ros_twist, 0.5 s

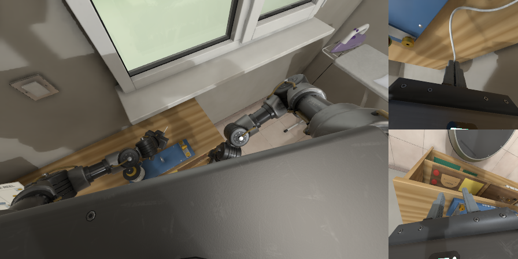R 276 -146 96, 15 20 -97, -76 64 1, 40. L 482 79 101, 60 -26 -76, 58 79 19, 2. Base. Camera 111 -15 848, 43 -11 -90, -24 -97 0

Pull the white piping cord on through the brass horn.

right_twist: {linear: {x: 0.077, y: 0.186, z: 0.007}, angular: {x: 0.12, y: -0.19, z: 1.32}}
right_gripper: {position: 0.040}
left_twist: {linear: {x: -0.148, y: 0.094, z: 0.060}, angular: {x: 0.26, y: -0.13, z: -0.42}}
left_gripper: {position: 0.000}
cmd_vel: {linear: {x: 0.000, y: 0.000}, angular: {z: 0.000}}
